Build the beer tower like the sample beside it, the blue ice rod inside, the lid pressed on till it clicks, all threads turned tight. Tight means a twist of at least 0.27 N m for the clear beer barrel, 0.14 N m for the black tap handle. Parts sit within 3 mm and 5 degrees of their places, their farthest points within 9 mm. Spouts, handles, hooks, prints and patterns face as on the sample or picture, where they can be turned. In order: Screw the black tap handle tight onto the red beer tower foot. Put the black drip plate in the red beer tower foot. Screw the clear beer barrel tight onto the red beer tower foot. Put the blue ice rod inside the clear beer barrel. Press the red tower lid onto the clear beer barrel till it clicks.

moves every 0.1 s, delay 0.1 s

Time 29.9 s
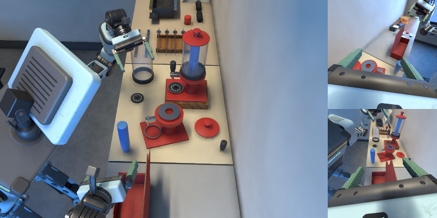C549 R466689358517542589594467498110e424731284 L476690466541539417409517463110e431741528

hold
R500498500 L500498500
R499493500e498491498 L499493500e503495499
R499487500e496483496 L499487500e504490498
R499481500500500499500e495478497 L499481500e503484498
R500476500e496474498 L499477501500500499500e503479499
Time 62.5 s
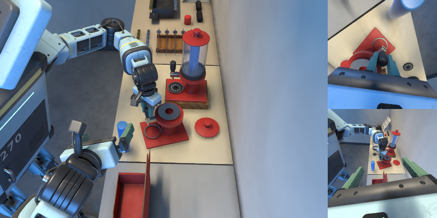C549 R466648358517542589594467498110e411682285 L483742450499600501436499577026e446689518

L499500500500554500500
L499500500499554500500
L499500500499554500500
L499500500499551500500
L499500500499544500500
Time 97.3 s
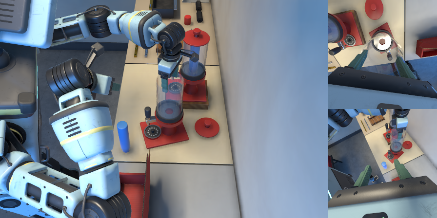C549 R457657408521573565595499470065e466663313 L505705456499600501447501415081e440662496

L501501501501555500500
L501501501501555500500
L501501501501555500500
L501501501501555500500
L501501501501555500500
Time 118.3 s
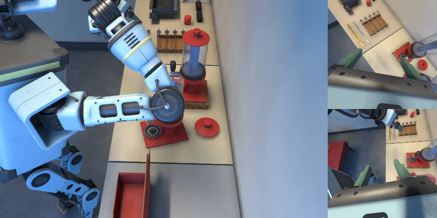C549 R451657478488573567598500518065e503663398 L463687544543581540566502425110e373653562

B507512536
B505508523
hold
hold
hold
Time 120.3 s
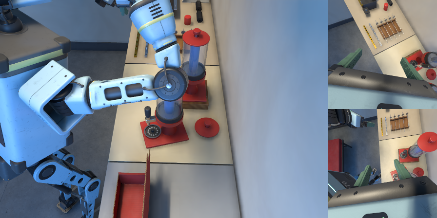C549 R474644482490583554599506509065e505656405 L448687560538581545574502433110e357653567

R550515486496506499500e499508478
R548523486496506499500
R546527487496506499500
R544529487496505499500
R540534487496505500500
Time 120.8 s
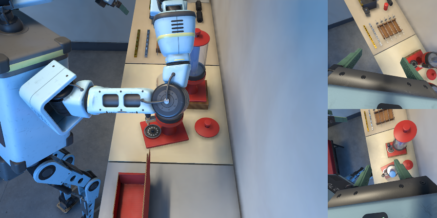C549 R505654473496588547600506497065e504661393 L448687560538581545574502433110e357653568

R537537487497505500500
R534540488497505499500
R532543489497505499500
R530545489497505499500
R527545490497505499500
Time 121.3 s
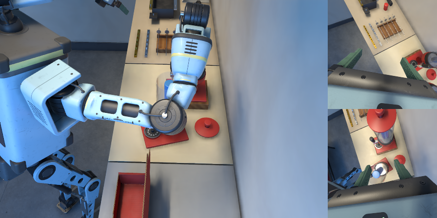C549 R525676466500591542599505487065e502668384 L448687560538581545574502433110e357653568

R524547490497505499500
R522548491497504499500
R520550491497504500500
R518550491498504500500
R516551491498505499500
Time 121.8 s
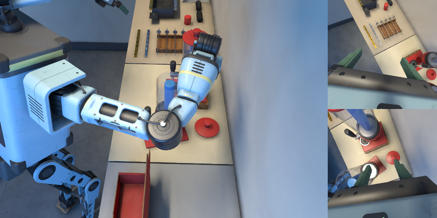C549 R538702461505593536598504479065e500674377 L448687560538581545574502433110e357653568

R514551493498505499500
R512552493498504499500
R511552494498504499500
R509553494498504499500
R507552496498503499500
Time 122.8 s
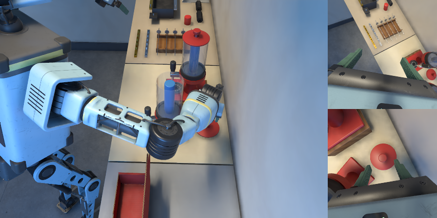C549 R549756456511595529594499467065e499686379 L448687560538581545574502433110e357653567

hold
hold
hold
R501507501
R502514503
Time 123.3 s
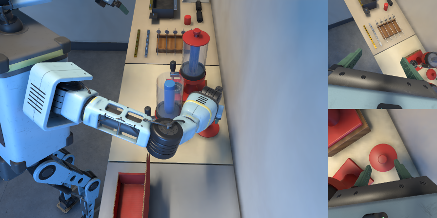C549 R550759456511595529594499467065e500687380 L448687560538581545574502433110e357653567

R502519505500500501500
R502520507
R501519506
R501517505
R502514504
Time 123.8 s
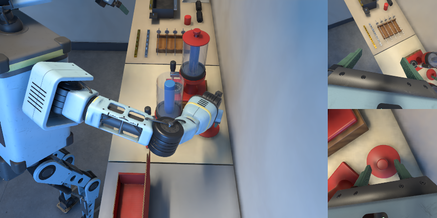C549 R551769459510595529594500467065e500692385 L448687560538581545574502433110e357653567

R501511503
R500506501
R500502501
hold
R500500500500500500460
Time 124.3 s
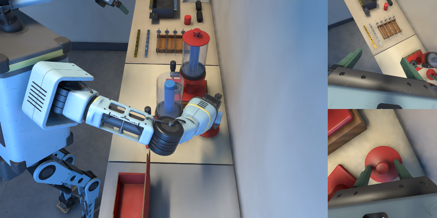C549 R551773460510595529594500467065e500694388 L448687560538581545574502433110e357653567

R500500500500500500460
R500500500500500500460
R500500500500500500460
R500500500500500500467
hold
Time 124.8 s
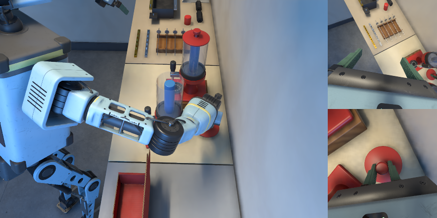C549 R551773460510595529594500467031e500694388 L448687560538581545574502433110e357653567

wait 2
R500490500
R501479499
R502466499500502500500
R503456500500503500500
R504450501500505500500
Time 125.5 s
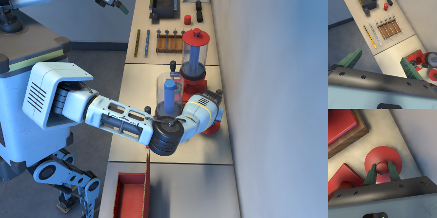C549 R551765460511595529594500466031e501691385 L448687560538581545574502433110e357653567

R503448500500506500500
R502446500500507500500
R501446499500507500500
R498447499500506500500
R495447498500507500500
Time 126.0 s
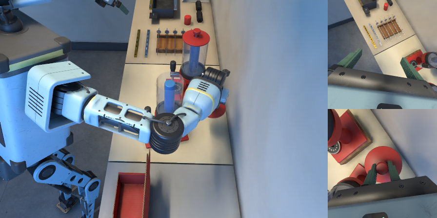C549 R552736460514595528589500455031e501682381 L448687560538581545574502433110e357653567

R491448498500507501500
R488449496499506501500e500485497
R484450494499507500500
R479452493500507500500
R473455492500506500500
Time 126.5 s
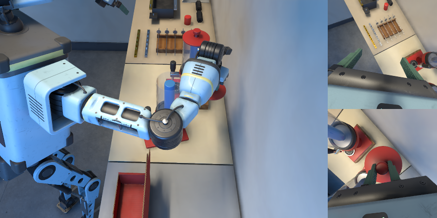C549 R547707458517595525583500444031e501674379 L448687560538581545574502433110e357653568

R468460490500506500500
R462466489500507500500
R458472488500507501500
R454480486500507501500
R451487486500506501500
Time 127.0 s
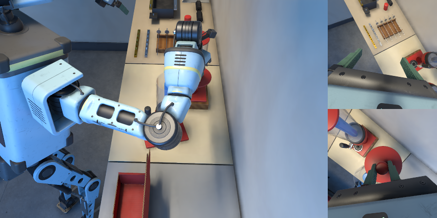C549 R528686452521595523575500434031e498670374 L448687560538581545574502433110e357653568

R450494485500506501500
R450499485500507501500
R451505486500506501500
R454509487500505501500
R465511492
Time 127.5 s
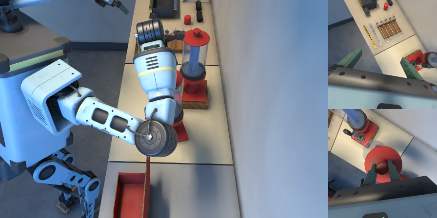C549 R500683444524595521566500425031e494668366 L448687560538581545574502433110e357653568

R477510497500501501500
R491507501
R500504503
R502502503
R502500502
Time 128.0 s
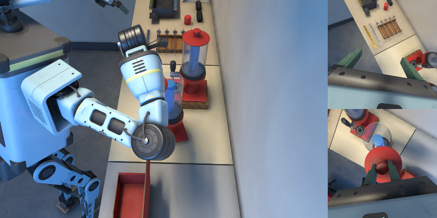C549 R490687442524595520563501423031e493668364 L448687560538581545574502433110e357653568

hold
hold
hold
R508502507
R517503515
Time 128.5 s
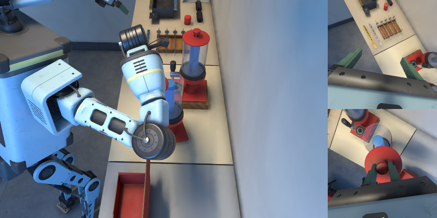C549 R491687443523595520564501423031e493668364 L448687560538581545574502433110e357653568

R523504521
R526504523e510500518
R525505522
R522505520500500499500
R514509513
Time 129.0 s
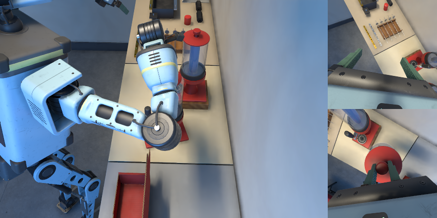C549 R503690454523595520563501423031e498669373 L448687560538581545574502433110e357652567

R506511506
R502510501
R500509500
R500508500
R500507500
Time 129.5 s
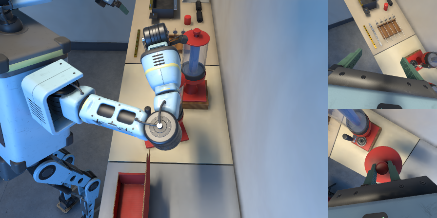C549 R507695457524595520564500423031e499670375 L448687560538581545574502433110e357653567

hold
R501504500
hold
hold
R501505500
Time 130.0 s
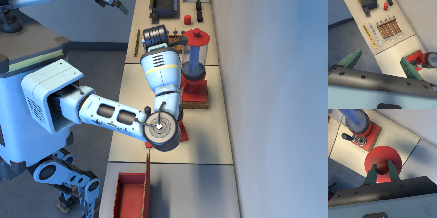C549 R507696457523595520564501423031e499671374 L448687560538581545574502433110e357653567

R501509501
R501512501
R502515501499500501500
R502517502498500502500
R502520502
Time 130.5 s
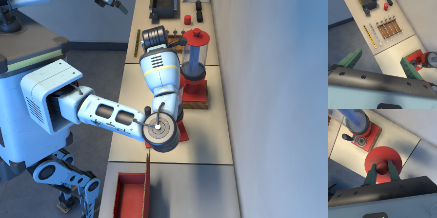C549 R507697457525595521563500423031e498671374 L448687560538581545574502433110e357652567

hold
R502520502
hold
hold
R502514501498500502500
R501507500499500501500
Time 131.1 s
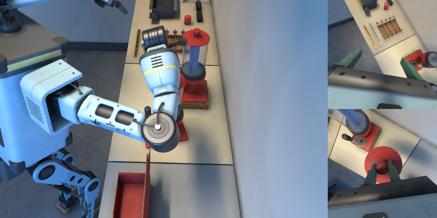C549 R507697457525595521563500423031e498671374 L448687560538581545574502433110e357653567

R500502499499500500500
R500497499500500500500
R500496499
R500496499500500499500
hold
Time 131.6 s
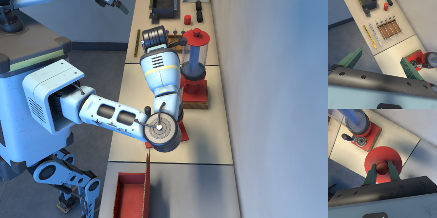C549 R507697457525595521563500423031e498671374 L448687561538581545574502433110e357653568

hold
R500496499500500499524
hold
hold
hold
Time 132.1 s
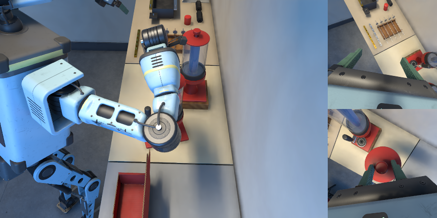C549 R507695457525594521563500423054e498671373 L448686560538581545574502433110e357652567

R500500500
R498494499
R496486497
R495480496
R495478496500500500540
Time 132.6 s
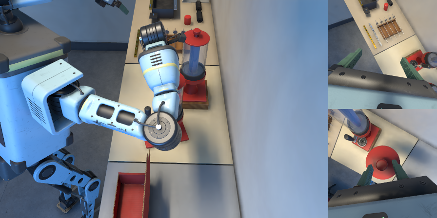C549 R506691456526594521563500423055e498670374 L448687560538581545574502433110e357652567

R497478497501500499540
R500478498503500496540
R508478502506500493533
R514477506508500490500
R512475507509500489500
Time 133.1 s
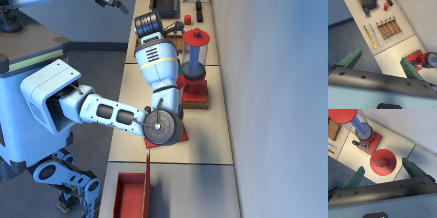C549 R507679455533590527563500423110e499668375 L448687560538581545574502433110e357652567

R506473508509500490500
R504478508507500492500
R505484506504500495500
R504492503502500498500
R501498501
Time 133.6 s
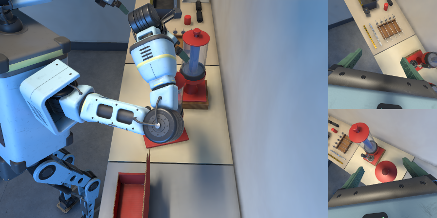C549 R510667459545581537563500423110e499666376 L448687560538581545574502433110e357652567

hold
hold
hold
hold
hold
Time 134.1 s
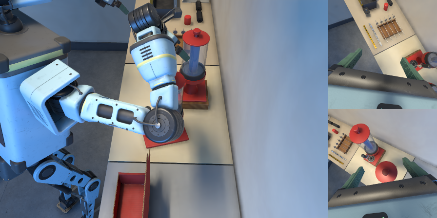C549 R510667459546581538563500423110e499666377 L448687560538581545574502433110e357653567

hold
hold
hold
hold
hold
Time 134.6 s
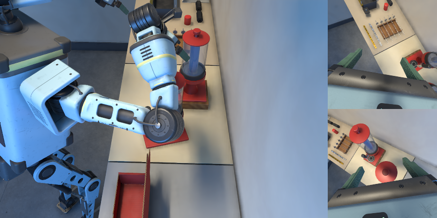C549 R511667459546581538563500423110e499666376 L448687560538581545574502433110e357653567

done
